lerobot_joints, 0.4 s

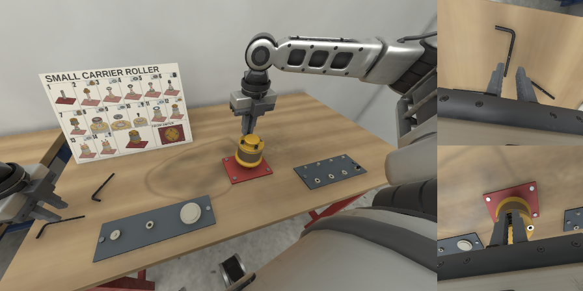R joints 110 65 -103 115 99 -90 61, 391 -277 139, 0 0 -100, -19 -98 0, 9. L joints 98 57 -108 107 91 -78 -55, 425 259 48, 0 0 -100, 96 -26 0, 22. Torso joints 364. Base. Camera 113 -37 421, 64 -32 -70, -45 -89 0
{"right_j1.pos": 109.5, "right_j2.pos": 64.5, "right_j3.pos": -103.5, "right_j4.pos": 114.8, "right_j5.pos": 99.2, "right_j6.pos": -90.4, "right_j7.pos": 60.6, "right_grip.pos": 8, "left_j1.pos": 98.0, "left_j2.pos": 56.8, "left_j3.pos": -108.0, "left_j4.pos": 107.4, "left_j5.pos": 90.7, "left_j6.pos": -78.0, "left_j7.pos": -55.4, "left_grip.pos": 20, "t1.pos": 364.3, "forward.pos": 0.0, "left.pos": 0.0, "turn_left.pos": 0.0}

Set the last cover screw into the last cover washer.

{"right_j1.pos": 109.6, "right_j2.pos": 64.5, "right_j3.pos": -103.4, "right_j4.pos": 114.8, "right_j5.pos": 99.3, "right_j6.pos": -90.6, "right_j7.pos": 60.6, "right_grip.pos": 21, "left_j1.pos": 98.0, "left_j2.pos": 56.8, "left_j3.pos": -108.0, "left_j4.pos": 107.4, "left_j5.pos": 90.7, "left_j6.pos": -78.0, "left_j7.pos": -55.4, "left_grip.pos": 20, "t1.pos": 364.4, "forward.pos": 0.0, "left.pos": 0.0, "turn_left.pos": 0.0}
